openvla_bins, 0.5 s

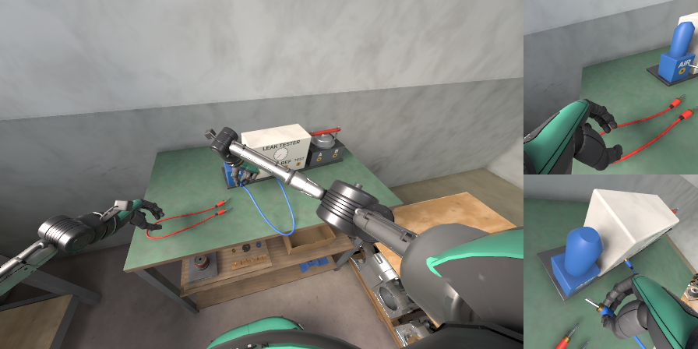R -78 29 650, -22 78 58, 70 -29 65, 10, tips 14 35 124, 23 59 125, 7 60 125, -10 43 56, -22 42 51. L -330 147 556, 38 55 74, 35 65 -67, 27, tips 15 -26 124, 24 -67 125, 6 -68 125, -10 -40 66, -21 -39 59. Base. Camera 1384, 1 -72 -69

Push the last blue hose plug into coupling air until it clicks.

127 141 143 108 154 186 0 128 128 128 128 128 128 128 128 128 128 128 128 128 128 128 128 128 128 128 128 128 71 128 128 128 128 128 128 128 128 128 128 128 128 128 128 128 128 128 128
